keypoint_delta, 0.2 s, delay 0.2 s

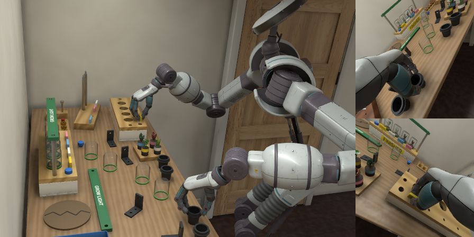R -118 773 1798, -5 100 -2, -94 -5 -34, 4, tips 21 46 153, 33 72 154, 9 70 155. L 135 813 1113, 0 100 0, 97 0 -26, 42, tips 20 -26 153, 34 -89 154, 9 -88 154. Base. Camera 1732, 4 39 92, 100 -9 0

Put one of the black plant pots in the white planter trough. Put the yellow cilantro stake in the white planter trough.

R500501500504500502496500499t500499500i500501500m500501500 L499501500487499504516499496t500490498i500505499m500505499 B500500500
